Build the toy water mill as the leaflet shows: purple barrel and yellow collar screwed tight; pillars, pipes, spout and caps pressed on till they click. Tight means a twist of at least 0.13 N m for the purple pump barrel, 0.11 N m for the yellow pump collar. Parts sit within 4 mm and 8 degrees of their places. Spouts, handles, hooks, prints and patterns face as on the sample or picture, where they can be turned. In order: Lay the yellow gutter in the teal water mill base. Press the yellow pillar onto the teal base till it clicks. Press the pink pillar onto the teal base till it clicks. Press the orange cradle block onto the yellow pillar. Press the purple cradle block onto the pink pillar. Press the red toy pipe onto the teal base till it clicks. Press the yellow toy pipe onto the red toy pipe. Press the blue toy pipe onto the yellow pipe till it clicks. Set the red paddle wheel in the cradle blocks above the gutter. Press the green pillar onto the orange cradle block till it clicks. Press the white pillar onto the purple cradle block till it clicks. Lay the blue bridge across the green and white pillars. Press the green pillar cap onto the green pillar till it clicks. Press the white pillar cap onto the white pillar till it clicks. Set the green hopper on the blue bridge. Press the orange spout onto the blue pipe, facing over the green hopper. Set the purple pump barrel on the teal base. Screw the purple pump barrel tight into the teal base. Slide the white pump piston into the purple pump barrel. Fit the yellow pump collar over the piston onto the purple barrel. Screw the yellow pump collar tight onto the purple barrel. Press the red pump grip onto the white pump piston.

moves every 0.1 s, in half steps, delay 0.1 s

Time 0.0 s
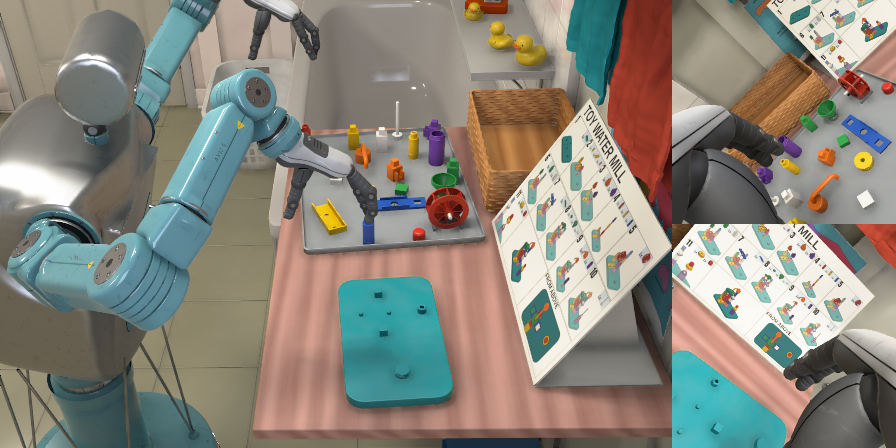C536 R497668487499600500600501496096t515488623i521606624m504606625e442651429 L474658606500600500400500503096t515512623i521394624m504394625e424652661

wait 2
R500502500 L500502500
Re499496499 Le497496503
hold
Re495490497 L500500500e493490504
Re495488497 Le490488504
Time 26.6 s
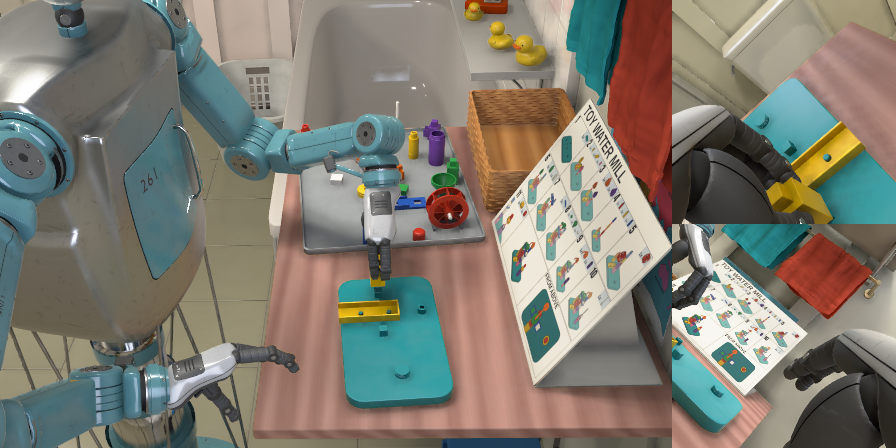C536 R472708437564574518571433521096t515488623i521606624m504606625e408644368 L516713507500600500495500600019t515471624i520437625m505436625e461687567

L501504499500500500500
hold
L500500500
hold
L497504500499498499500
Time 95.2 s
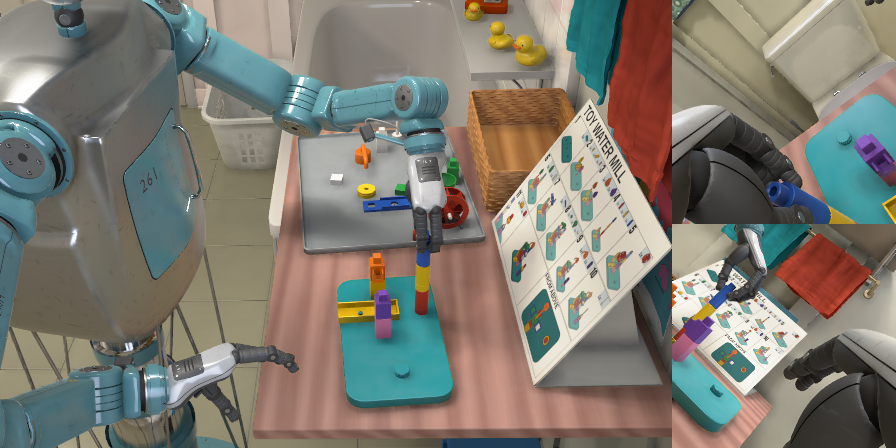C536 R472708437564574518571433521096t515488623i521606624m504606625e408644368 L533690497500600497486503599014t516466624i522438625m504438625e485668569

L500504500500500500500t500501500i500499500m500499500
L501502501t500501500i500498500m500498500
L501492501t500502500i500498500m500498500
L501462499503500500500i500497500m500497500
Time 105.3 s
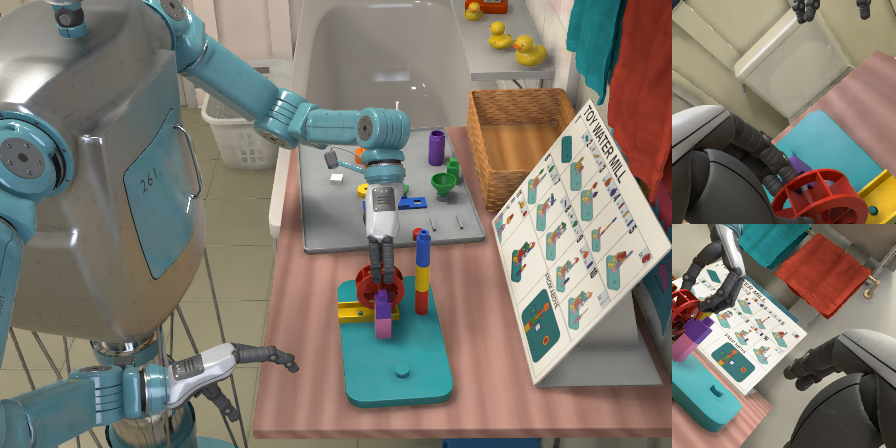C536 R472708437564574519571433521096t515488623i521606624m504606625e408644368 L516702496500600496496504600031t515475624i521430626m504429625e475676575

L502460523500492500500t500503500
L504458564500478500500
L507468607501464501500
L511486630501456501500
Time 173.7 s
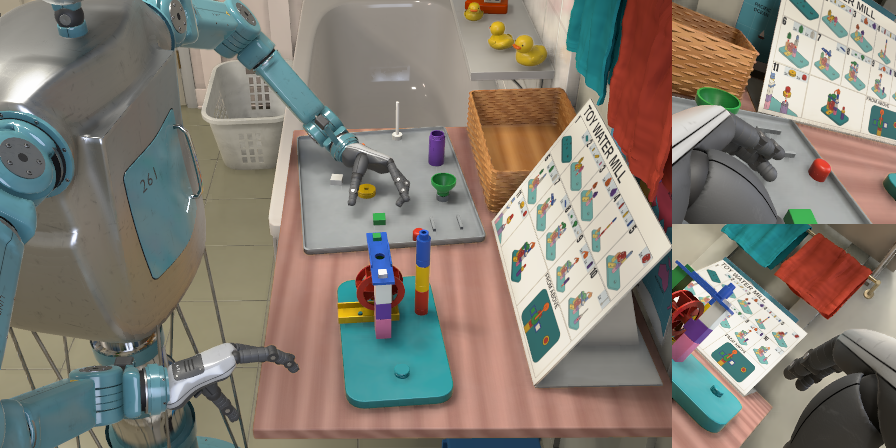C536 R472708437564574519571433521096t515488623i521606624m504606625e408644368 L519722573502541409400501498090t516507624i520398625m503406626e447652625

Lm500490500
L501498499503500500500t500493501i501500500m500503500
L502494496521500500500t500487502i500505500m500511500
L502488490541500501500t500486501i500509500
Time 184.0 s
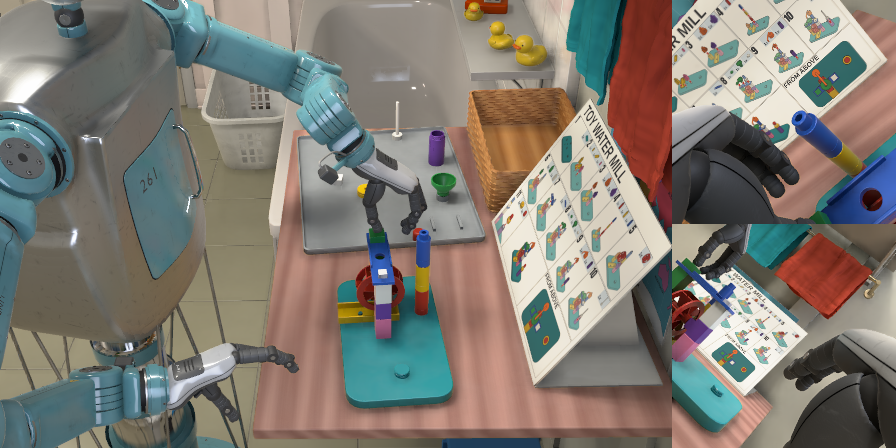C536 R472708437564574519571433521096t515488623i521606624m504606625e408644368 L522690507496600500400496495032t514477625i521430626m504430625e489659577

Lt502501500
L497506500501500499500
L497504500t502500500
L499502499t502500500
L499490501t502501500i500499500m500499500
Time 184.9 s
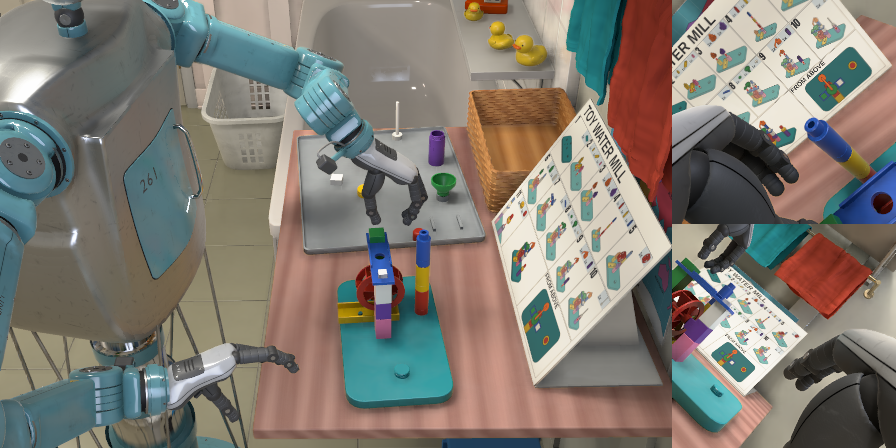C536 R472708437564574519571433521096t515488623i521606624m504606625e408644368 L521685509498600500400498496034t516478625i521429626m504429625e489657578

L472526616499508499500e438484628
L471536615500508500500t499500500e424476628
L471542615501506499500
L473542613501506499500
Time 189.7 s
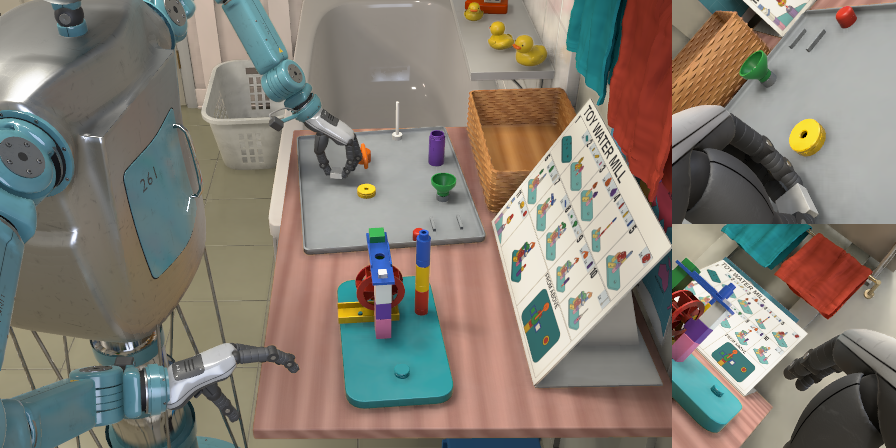C536 R472708437564574518571433521096t515488623i521606624m504606625e408644368 L499721601500600500401500515019t515472624i521438626m504437625e438617633

L516430397500496500500
L517440388500494500500
L518446385500494500500
L519450383500494500500
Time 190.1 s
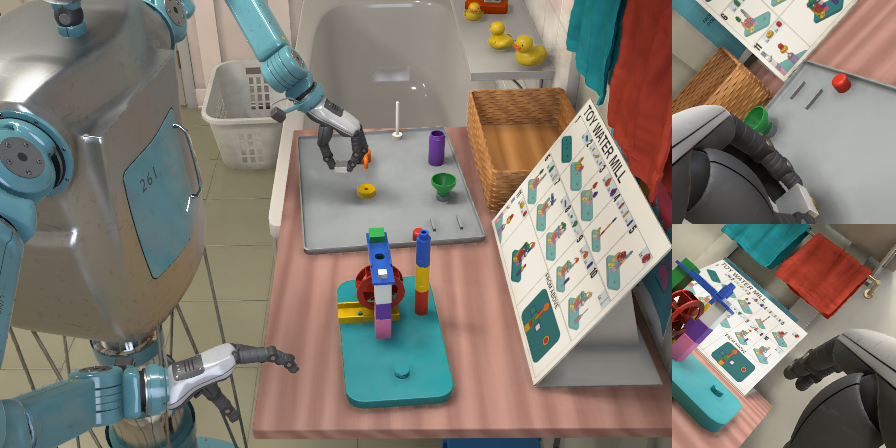C536 R472708437564574518571433521096t515488623i521606624m504606625e408644368 L502706581500600501401500511019t515472624i521438626m504437625e441618633

L518454382500494500500e573602467
L519458381500494500500
L521458382500494500500
L519462381500494500500
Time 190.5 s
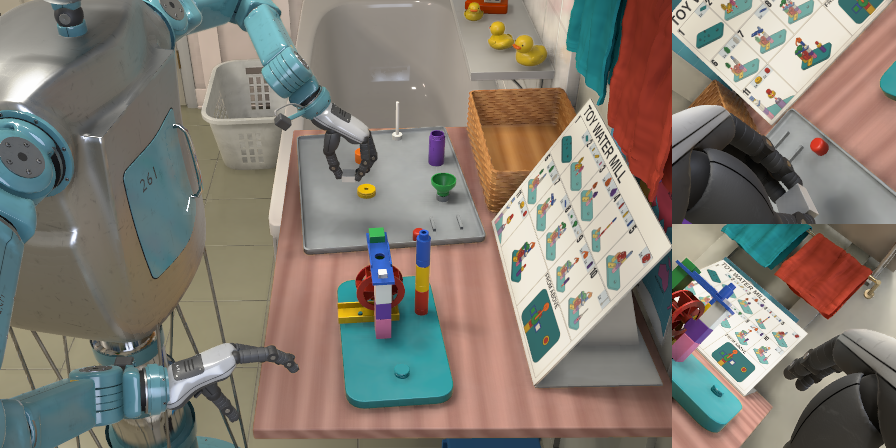C536 R472708437564574518571433521096t515488623i521606624m504606625e408644368 L506696556500600500400500507019t515472624i521438626m504437625e455639626

L518464379500494500500
L519466378500492500500e599556368
L519466378500494500500e588534362
L520470375500494500500e574520358
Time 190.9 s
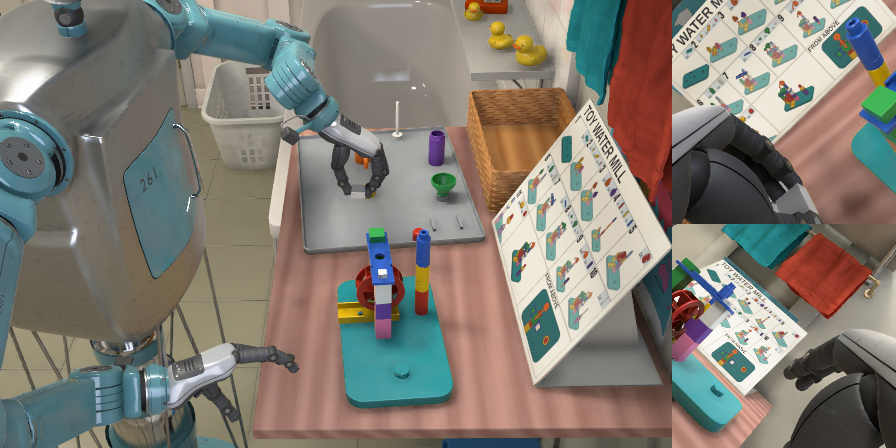C536 R472708437564574518571433521096t515488623i521606624m504606625e408644368 L510688531500600500400500502019t515472624i521438626m504437625e477656602

L518474374500494500500e564498362
L518478374499494499500e561462373
L517484375499494499500e556434383
L516500386499494499500e541434396
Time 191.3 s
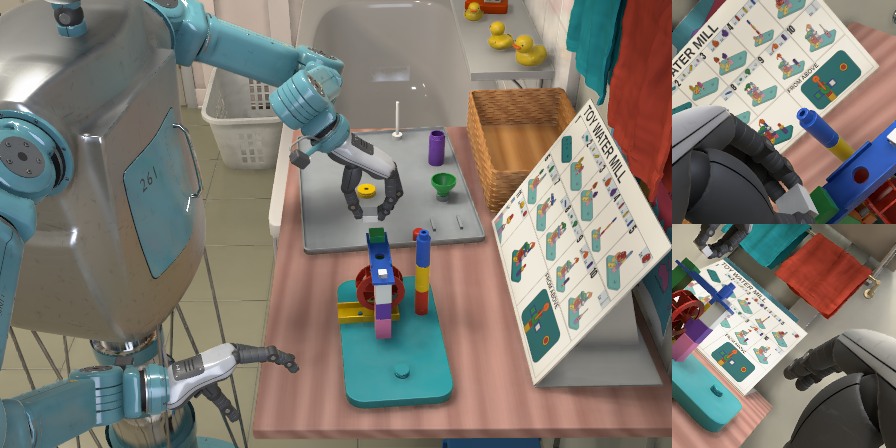C536 R472708437564574518571433521096t515488623i521606624m504606625e408643368 L514683504500600500400500497019t515472624i521438626m504437625e491655574

L515520406500496500500e520460415
L511536437e507480445
L505542469e501494477
L502534493497500500500
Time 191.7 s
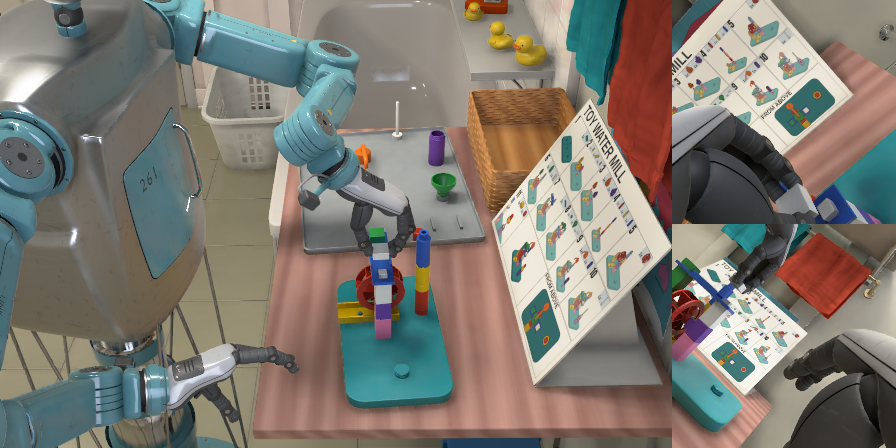C536 R472708437564574518571433521096t515488623i521606624m504606625e408644368 L517686484500600501400500494019t515472624i521438626m504437625e497645555

hold
hold
hold
hold
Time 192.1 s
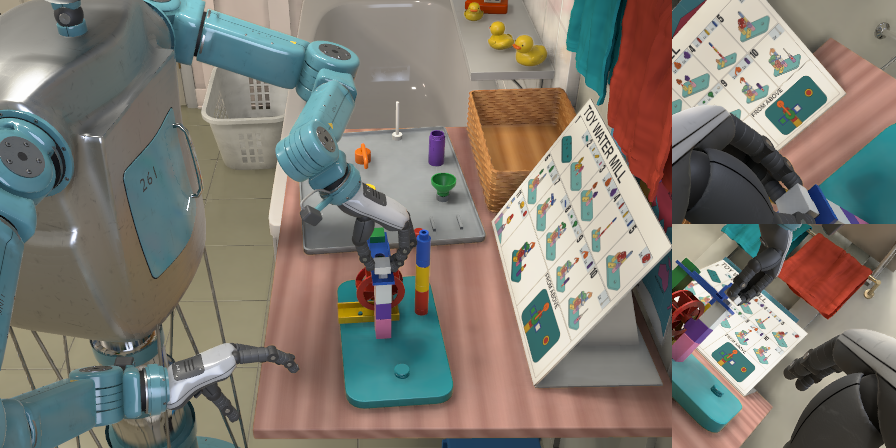C536 R472708437564574518571433521096t515488623i521606624m504606625e408643368 L517690483500600500400500494019t515472624i521438626m504437625e497646555

hold
hold
L499502501
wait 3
L501502499499498499500
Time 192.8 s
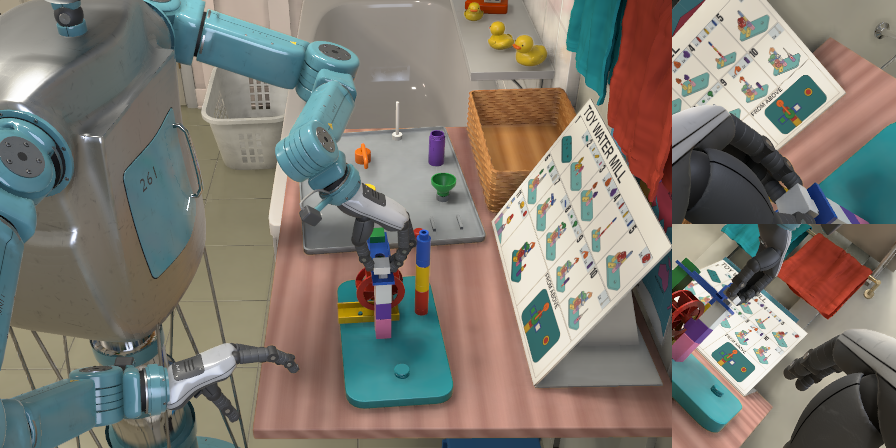C536 R472708437564574518571433521096t515488623i521606624m504606625e408643368 L517690483500600500400500494019t515472624i521438626m504437625e497646555

L501504499496496498500
L501506499
L503506500
L501508501
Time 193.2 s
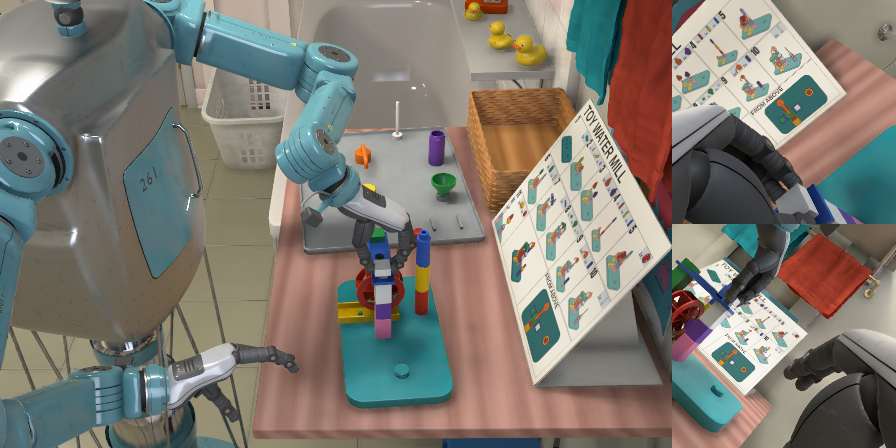C536 R472708437564574519571433521096t515488623i521606624m504606625e408643368 L517691483501600498400500492019t515472624i521438626m504437625e496647555

L500508500
hold
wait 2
Lt500490497i500507498m500503499
Lt499500500i500501500m500501500
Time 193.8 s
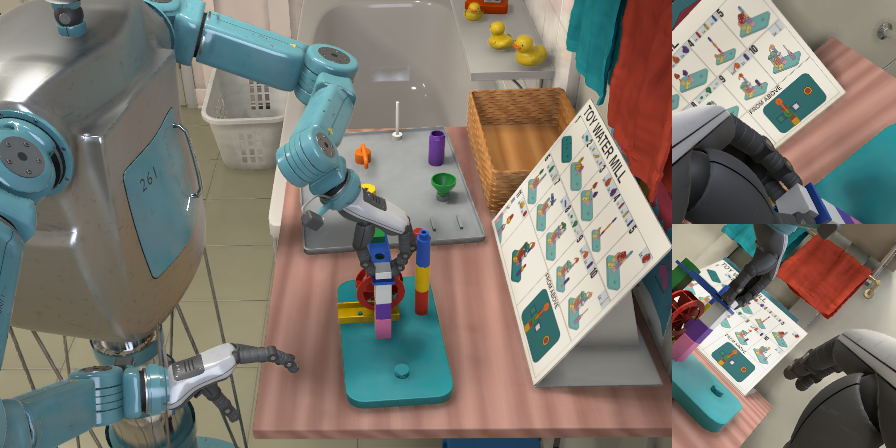C536 R472708437564574519571433521096t515488623i521606624m504606625e408643368 L517692483501600498400500492019t515472624i521438626m504437625e496647555

Lt500501500i500499500m500499500
L500498500t500501500i500498500m500498500
L500496500t501501500i500498500m500497500
L500494500t500502500i500497500m500497500
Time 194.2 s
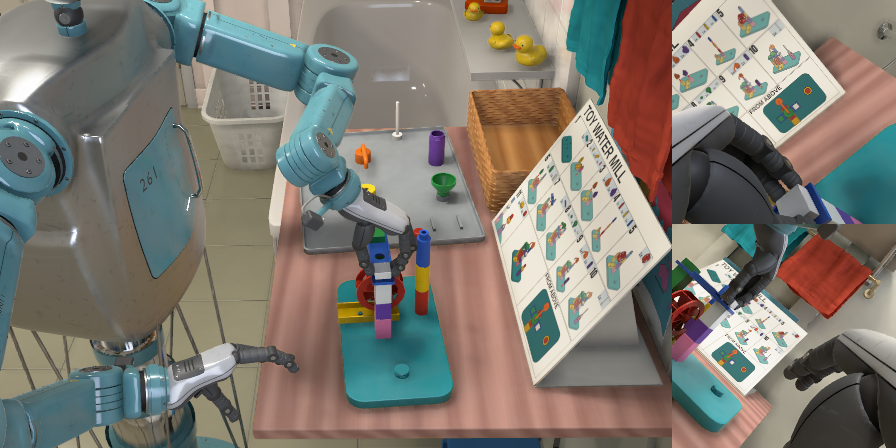C536 R472708437564574519571433521096t515488623i521606624m504606625e408643368 L517692483501600498400500492023t515474625i521437626m503436625e496647555

L503484500503498500500t500503500i500496500m500496500
L507476502t500502500i500495500
L521482503503500500500t501500500
L532496506t500499500
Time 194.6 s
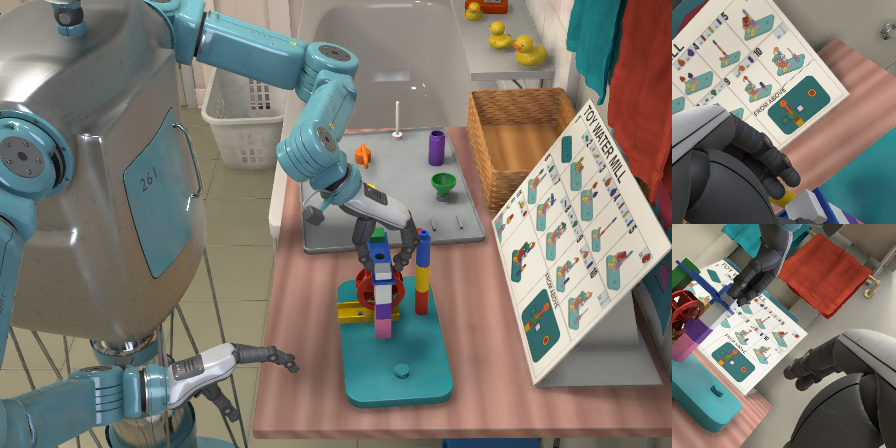C536 R472708437564574519571433521096t515488623i521606624m504606625e408643368 L518689483501600499400500492030t515477625i521432626m503432625e497646555

L525508504t500499500i500500499
L511516503m501500500
L503526503501500501500
L500534506504500502500
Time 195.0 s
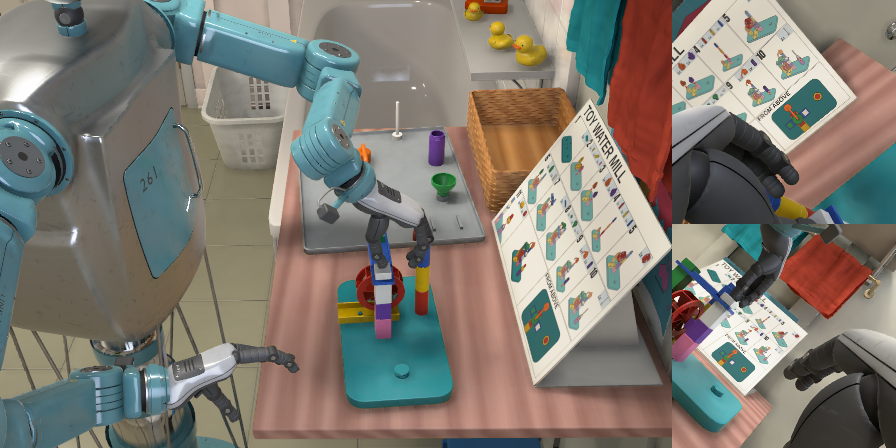C536 R472708437564574518571433521096t515488623i521606624m504606625e408643368 L523690484500600500400500492030t515476625i521431625m504431625e497645555

L500538506t500499500
Le499508501
L501524504503500500500
L500508503501500499500
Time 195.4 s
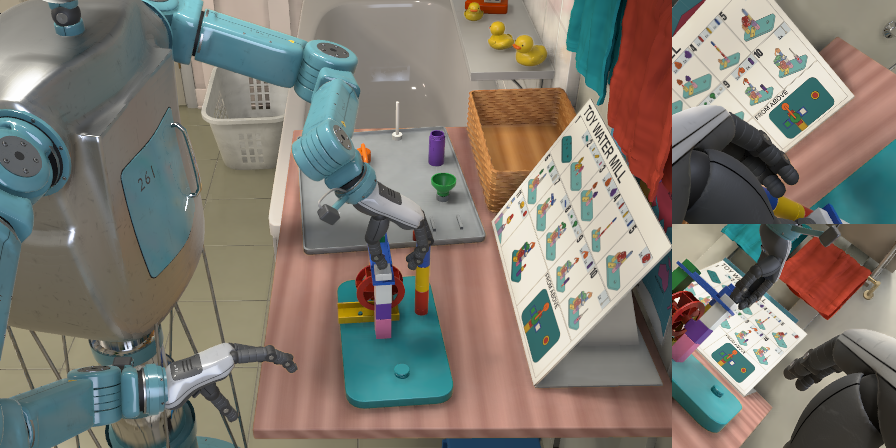C536 R471708437564574518571433521096t515488623i521606624m504606625e408644368 L522690484499600500400499492030t515475624i521431625m504431625e497645555

L500498500
L500492500499498496500
L499492499
L499494499500500497500
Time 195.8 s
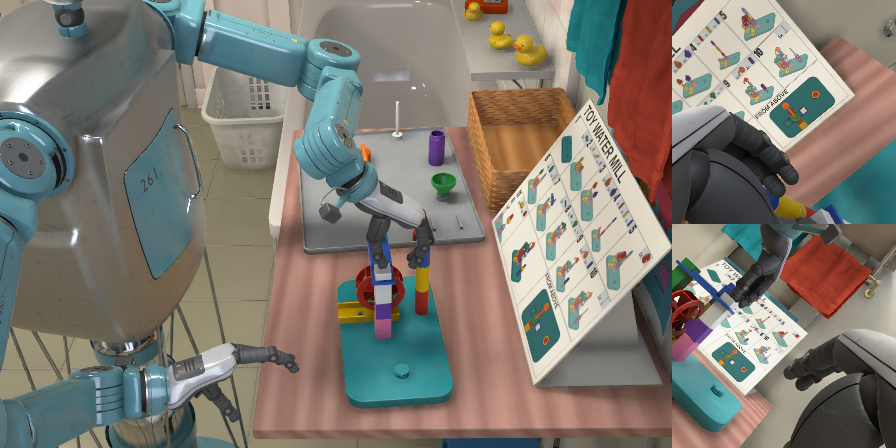C536 R472708437564574519571433521096t515488623i521606624m504606625e408644368 L523690484499600500400499492030t515475624i521431625m504431625e497645556

L500498500
hold
hold
L501476504t500506500i500494500m500494500
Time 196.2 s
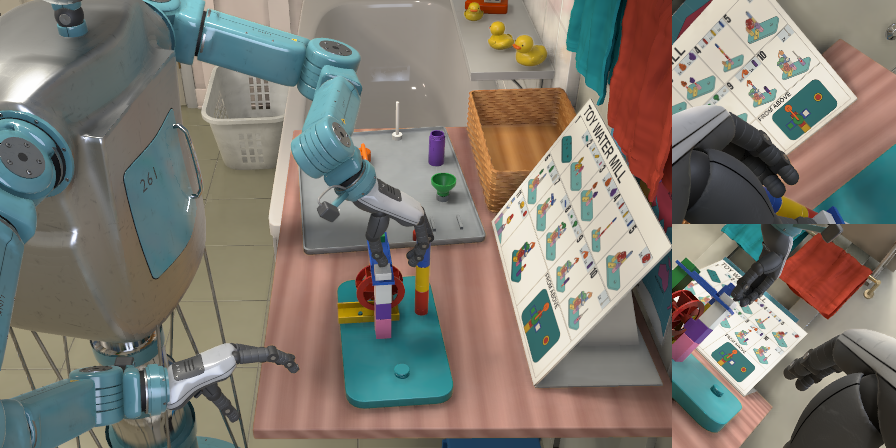C536 R472708437564574518571433521096t515488623i521606624m504606625e408644368 L523689484500600500400500492029t515475625i521431625m504431625e497645555

L503452516t500511500i500489500m500489500
L516442550500502500500t500513500i500488500m500487500
L528450588500504500500i500492500e504468588
L533472615500504500500e492476614
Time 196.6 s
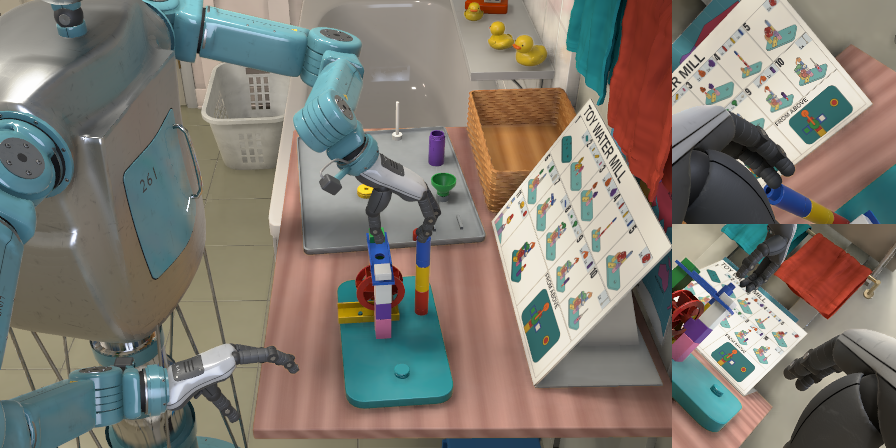C536 R472708437564574519571433521096t515488623i521606624m504606625e408644368 L525680491500600500400500493052t515486625i521420625m504419626e498641560

L536498624500504500500e479490623
L537518625501504501500e466500621
L537526622501504501500e455500615
L536534621500504500500e447498606
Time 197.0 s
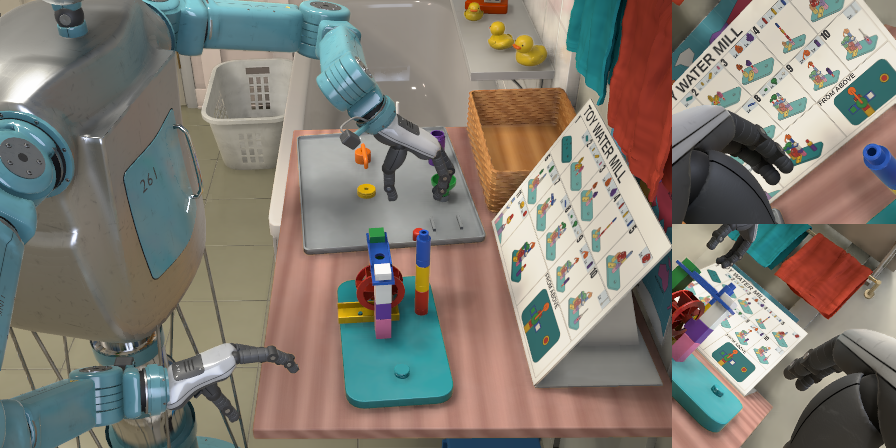C536 R472708437564574519571433521096t515488623i521606624m504606625e408644368 L532680517500600500400500496057t515489625i521418625m504417625e495638585

L536542621500504500500e441498599
L535548619e439498587
L536548618500504500500
L536552615
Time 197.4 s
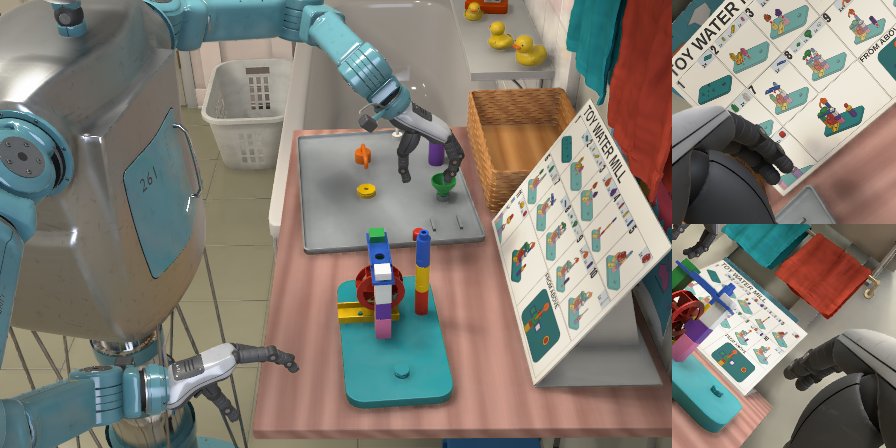C536 R472708437564574519571433521096t515488623i521606624m504606625e408643368 L540688542500600500400500499057t515489625i521418625m504417625e483638606

L535554614500504500500
L535558614
L534558612500504500500
L530554599
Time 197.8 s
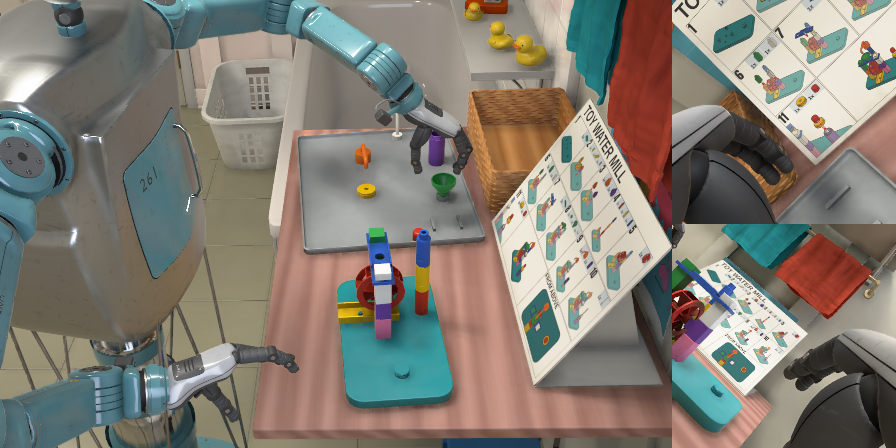C536 R472708437564574519571433521096t515488623i521606624m504606625e408643368 L548702569499600500400499502057t515489625i521418625m504417625e470638618

L525548585500502497500
L519536563
L512526543500502500500e497496503
L507512523
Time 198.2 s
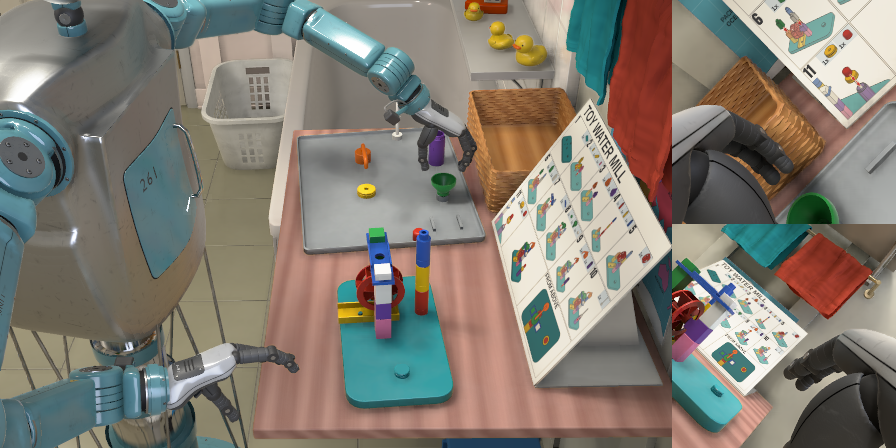C536 R472708437564574519571433521096t515488623i521606624m504606625e408643368 L552709583500600500400500503057t515489625i521418625m504417625e468638619

hold
hold
hold
hold
L500522500
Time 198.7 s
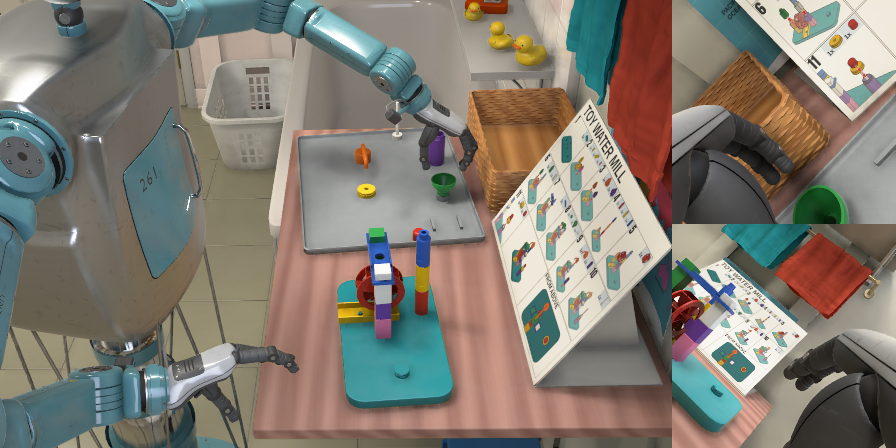C536 R472708437564574518571433521096t515488623i521606624m504606625e408643368 L552710585500600500400500504057t515489625i521418625m504417625e468638619

L501540499
L500546497
L500536500
L499522501
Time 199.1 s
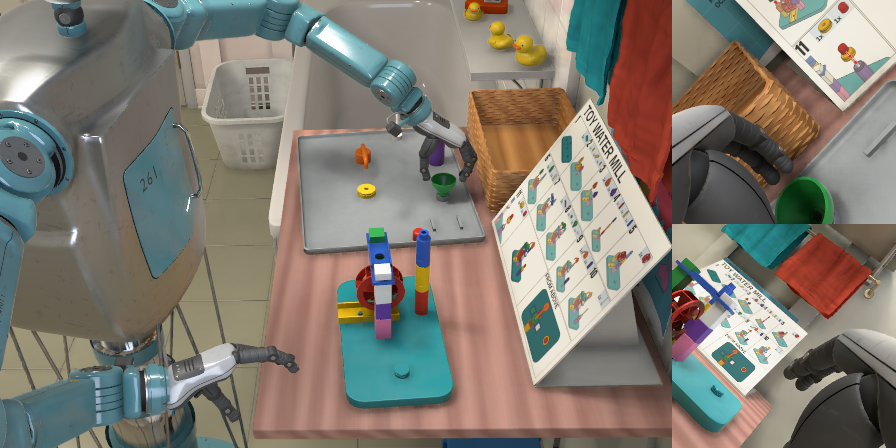C536 R472708437564574519571433521096t515488623i521606624m504606625e408643368 L553718585500600500400500504057t515489625i521418625m504417625e469640618

L500506500
hold
hold
Lt500494500i500505500m500505500
hold
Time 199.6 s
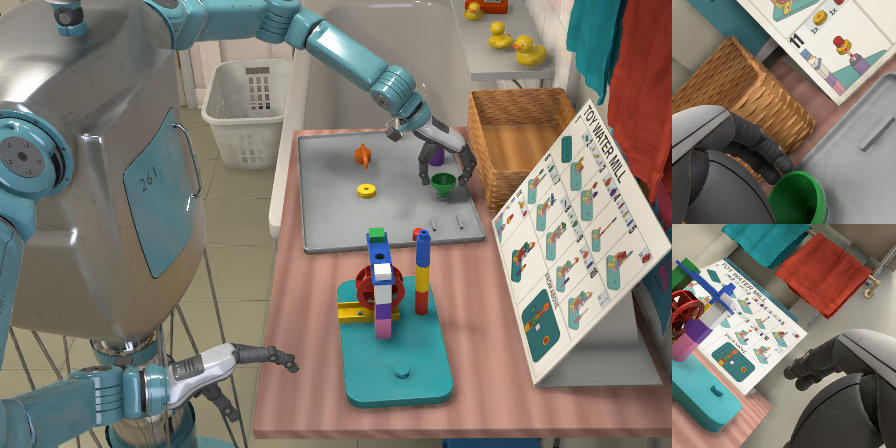C536 R472708437564574519571433521096t515488623i521606624m504606625e408643368 L553719585500600500400500504057t515489625i521418625m504417625e469642617

Li500505500m500505500
Lt500496500i500505500m500505500
Lt500501500i500500501m500505500
Lt500499500m500501500
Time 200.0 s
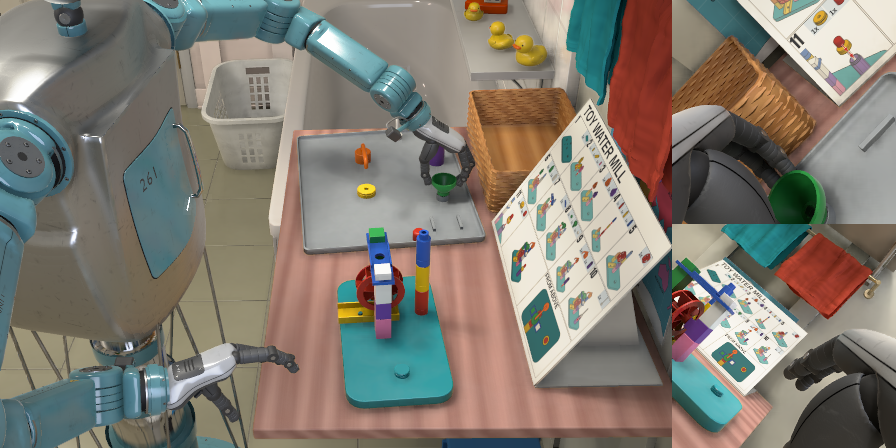C536 R472708437564574518571433521096t515488623i521606624m504606625e408643368 L552719585500600500400500504047t515485625i521423625m504423626e469642617

Lt500492499i500504499m500501499
Lt501483497i500510498m500503498
Lt501480496i499512497m500506498
Lt501482497i499511498
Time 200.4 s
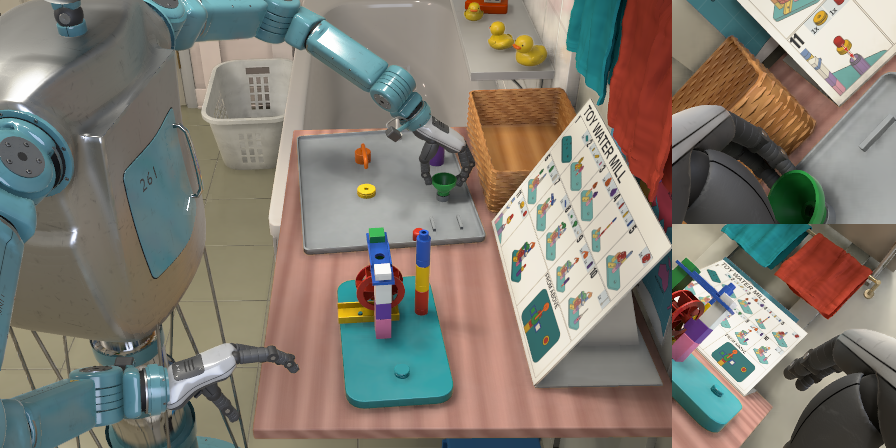C536 R472708437564574519571433521096t515488623i521606624m504606625e408643368 L552719585500600500400500504045t515483624i521424625m504423625e469642617

L500486497t501481497i499512498m500508499
L500464494
L498438477
L491418449
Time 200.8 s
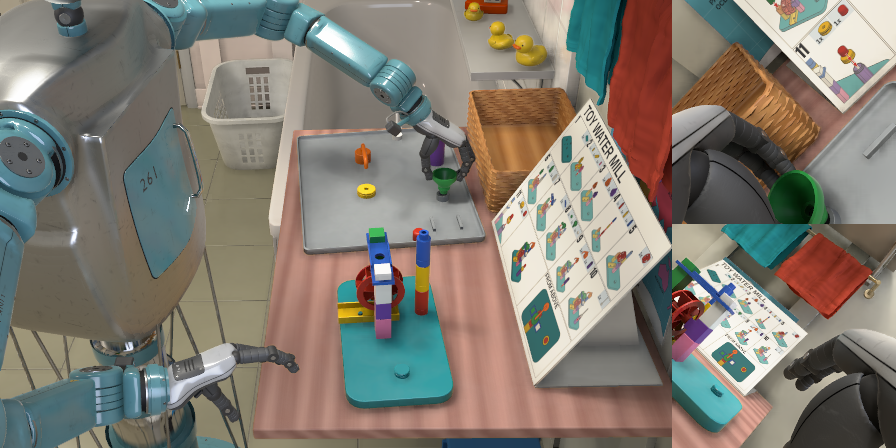C536 R472708437564574519571433521096t515488623i521606624m504606625e408643368 L552714584500600500400500504044t515483624i521424625m504424625e469640618

L486414421
L481422401
L476432390e534492475
L471442387e540490470
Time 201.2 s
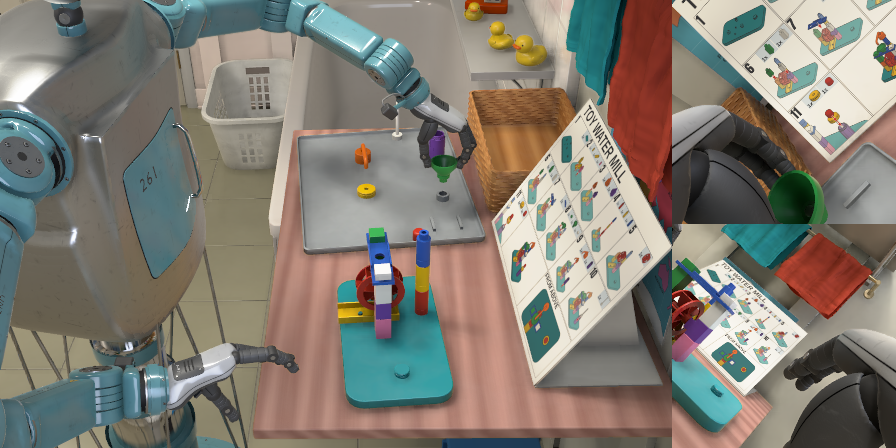C536 R472708437564574518571433521096t515488623i521606624m504606625e408643368 L549697566500600500400500504044t515483625i521424625m504424625e471637617

L468448386
L462452386
L458456384
L453460384
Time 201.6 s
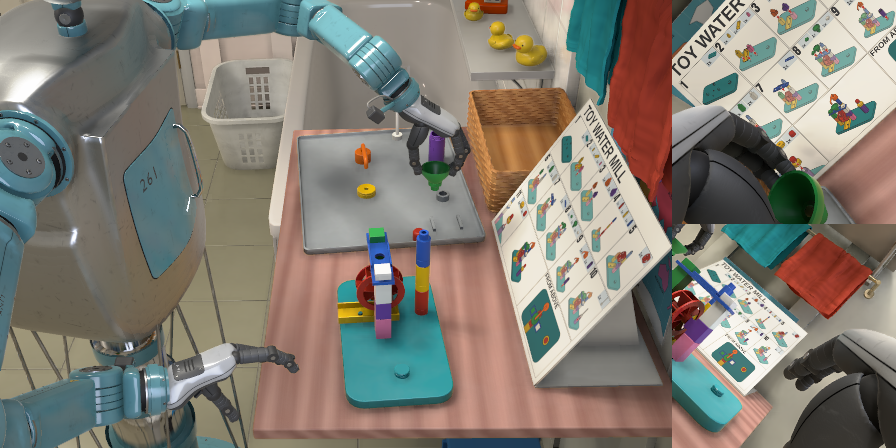C536 R472708437564574518571433521096t515488623i521606624m504606625e408644368 L542686542500600500400500504044t515483625i521424625m504424625e480636609

L448464385
L444468386e551498416
L441474386e547498409
L437482387e541502399
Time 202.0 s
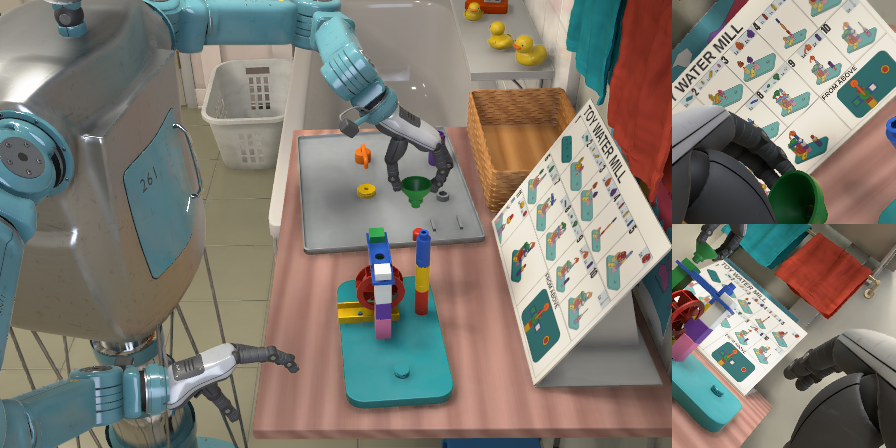C536 R472708437564574518571433521096t515488623i521606624m504606625e408644368 L531679518500600500400500504044t515483625i521424625m504424625e491637594

L438496397e531508403
L444512413
L458526438
L476534465
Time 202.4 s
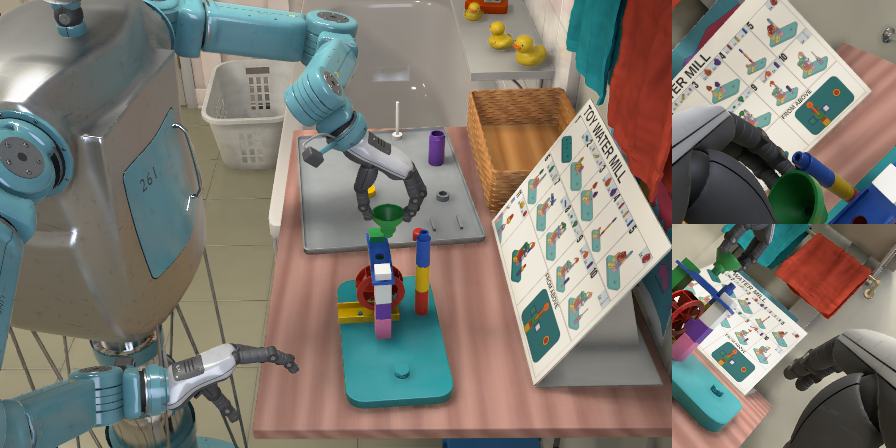C536 R472708437564574519571433521096t515488623i521606624m504606625e408644368 L518680497500600500400500504044t515483625i521424625m504424625e498640571

L491530487
L497516497
hold
hold
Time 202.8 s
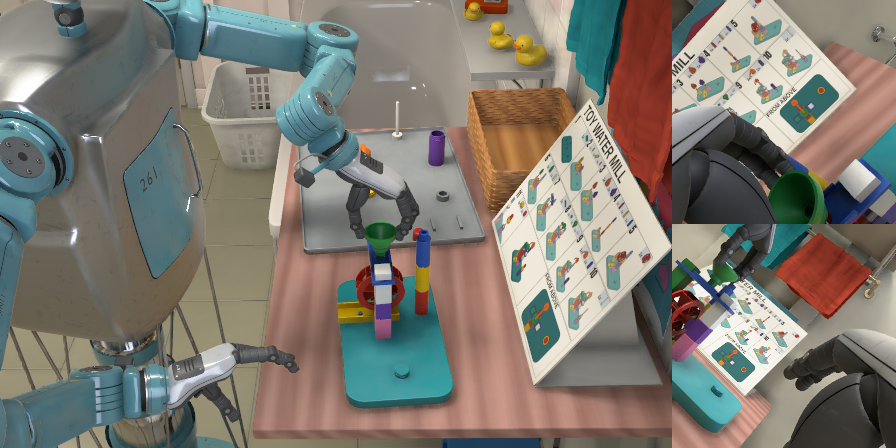C536 R472708437564574519571433521096t515488623i521606624m504606625e408643368 L516684495500600500400500504044t515483625i521424625m504424625e497642569

hold
L500508500503500500500
L499516499506500500500
L499520499506500500500
L499518499
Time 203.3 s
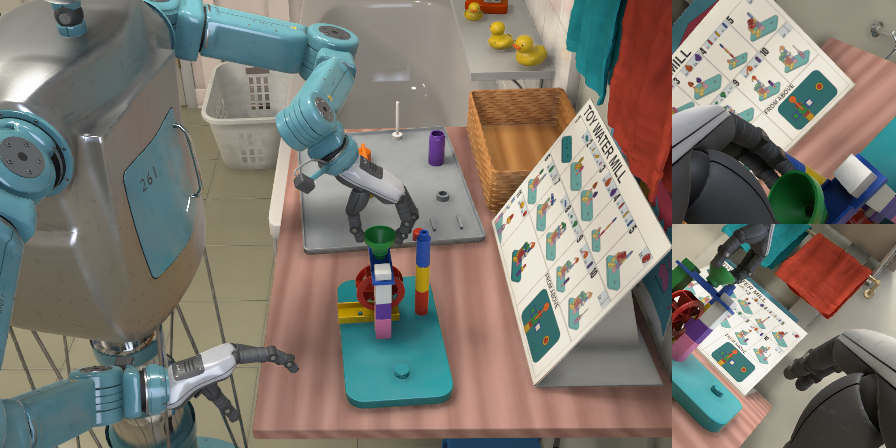C536 R472708437564574518571433521096t515488623i521606624m504606625e408643368 L516687495500600503400500504044t515483625i521424625m504424625e497644568

L500510500
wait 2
Lt500490498i500506499m500504499
Lt499500500i500501500m500501500
Lt500501500i500499500m500499500
Lt500501500i500498500m500498500
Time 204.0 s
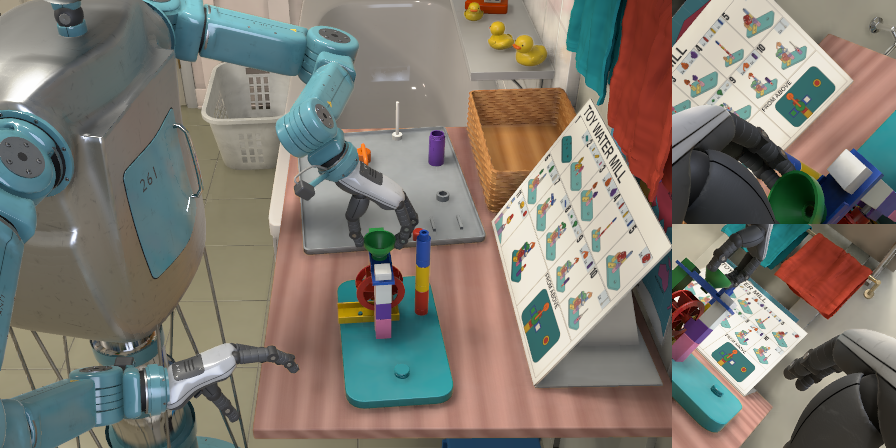C536 R472708437564574519571433521096t515488623i521606624m504606625e408644368 L516688495500600503400500504045t515484624i521424625m504424626e497644567

L500496500t500501500i500497500m500497500
L500492503t500502500i500497500m500497500
L499478511t500503500i500497500m500497500
L500464527
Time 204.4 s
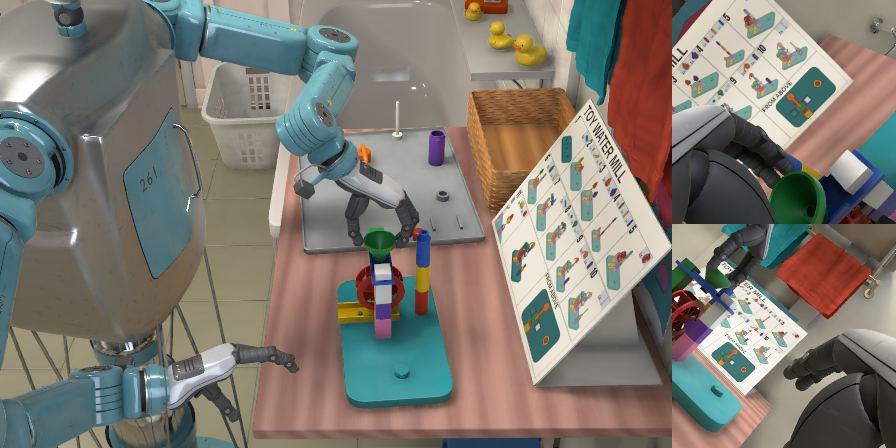C536 R472708437564574519571433521096t515488623i521606624m504606625e408644368 L516687495500600503400500504050t515486625i521421625m504421626e497644568

L499468568500498500500e493480568
L497486610500496500500e477484609
L496504633e457490632
L495516636499496501500e440490637
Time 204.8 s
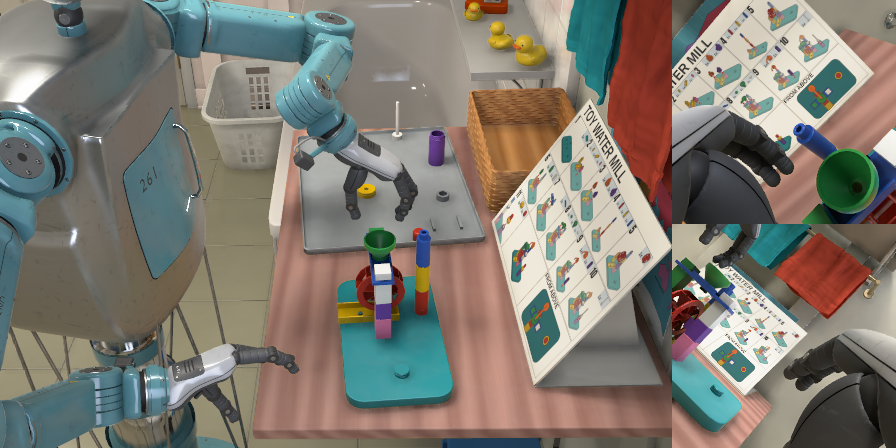C536 R472708437564574519571433521096t515488623i521606624m504606625e408643368 L516682508500600503400500502054t515488625i521419625m504419626e495640581

L497524634499496501500e423486633
L497528634500496500500e409482627
L497530634500496500500e399474615
L497534634500496500500e391466600
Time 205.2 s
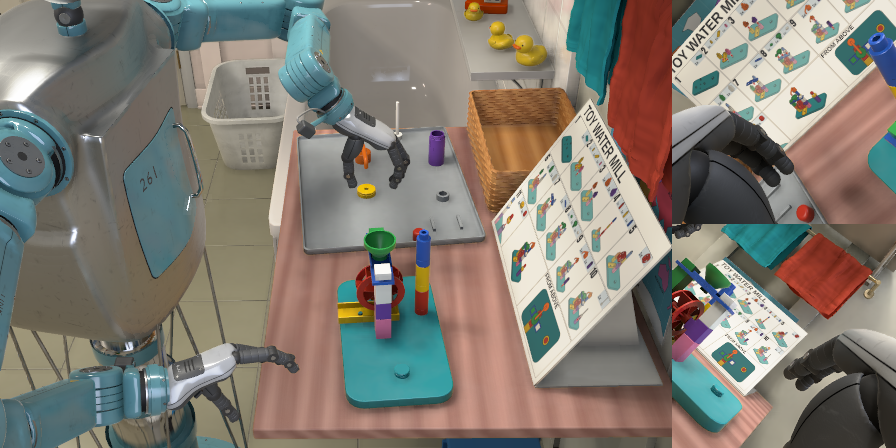C536 R472708437564574519571433521096t515488623i521606624m504606625e408644368 L515687540500600502400500500054t515488625i521419625m504419626e474636615

L498534633500496500500
L497536632500496500500
L496538633500496500500
L496538633500496500500
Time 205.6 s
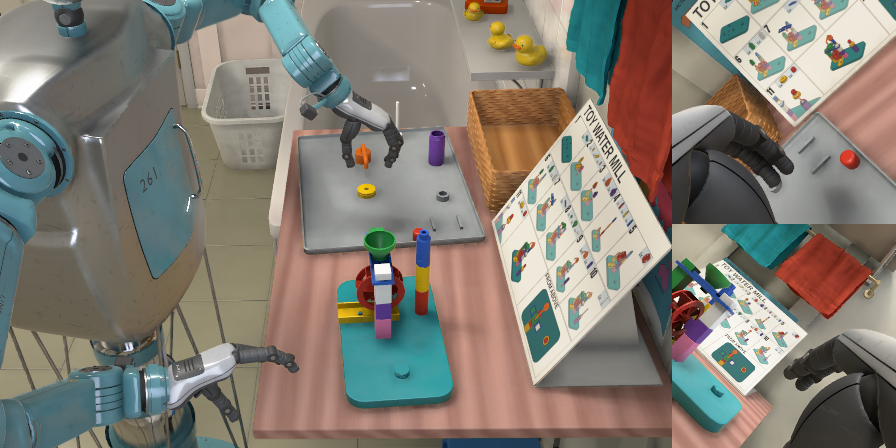C536 R472708437564574519571433521096t515488623i521606624m504606625e408644368 L514693565500600501400500497054t515488625i521419625m504419626e456630628

L497538632500496500500
L499540630499496499500
L497542629497496500500
L496540627
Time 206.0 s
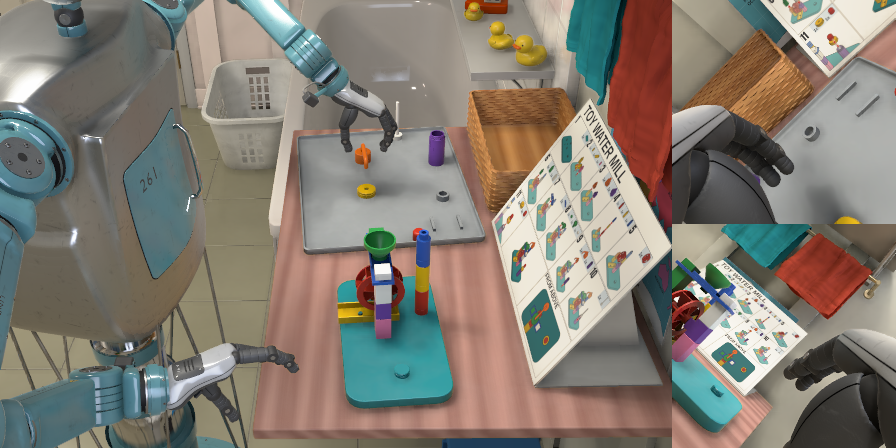C536 R472708437564574519571433521096t515488623i521606624m504606625e408644368 L513702593500600501400500495054t515488625i521419625m504419626e439621633

L496538616500496500500
L499532600
L499524576
L500516554500498500500
